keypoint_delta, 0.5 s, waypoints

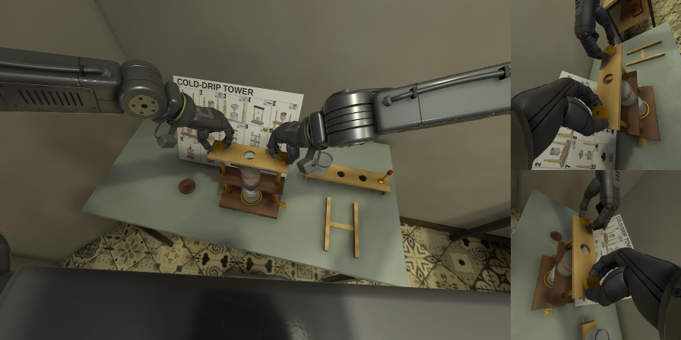R 63 398 277, 1 100 -1, -69 2 72, 20, tips 12 24 104, 21 57 105, 5 57 105, -8 34 50, -18 34 45. L -91 398 312, -2 100 0, -91 -2 -41, 21, tips 14 -23 104, 20 -57 105, 5 -57 105, -8 -34 50, -18 -33 45. Base. Head 3 59. Camera 681, 0 85 52, 100 0 0

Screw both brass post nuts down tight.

R500499500473501507520500499t502515495i497491498m500492497r500501498l500501498 L497500501517500522494499481t499485495i499508498m500509497r500499498l500499498 B500500500
